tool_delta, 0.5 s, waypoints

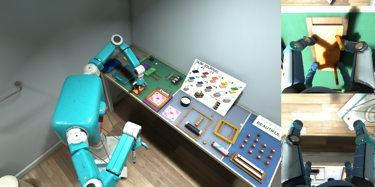R -42 946 374, 1 100 0, -4 1 100, 126, tips 0 -73 123, 72 0 123, 0 72 123, -72 0 123. L -17 1167 1017, 0 100 0, -100 0 -3, 69, tips 0 39 123, 43 0 123, 0 -43 124, -42 0 123. Base. Camera 1194, 0 77 63, 100 1 0

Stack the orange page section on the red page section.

R500500500 L500500499500500500524t500515500i511500500m500489500r488500500 B500500500
